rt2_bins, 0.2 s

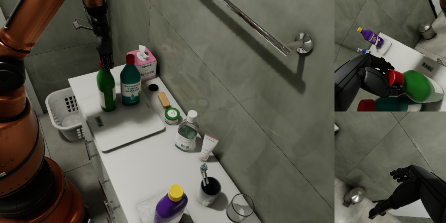R 553 94 329, 0 0 -100, 100 0 0, 81, tips 13 -10 103, 18 89 104, 3 90 105, -11 90 102. L -85 476 274, 0 0 -100, -100 0 0, 38, tips 13 -12 105, 17 -64 106, 4 -61 106, -10 -63 102. Camera 725 357 974, -57 30 -77, 35 93 10

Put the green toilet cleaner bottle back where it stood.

0 128 128 128 128 128 128 0 128 128 128 128 128 128 128 128 128 128 128 128 128 128 128 128 128 128 146 128 128 128 128 131 128 128 131 128 128 131 128
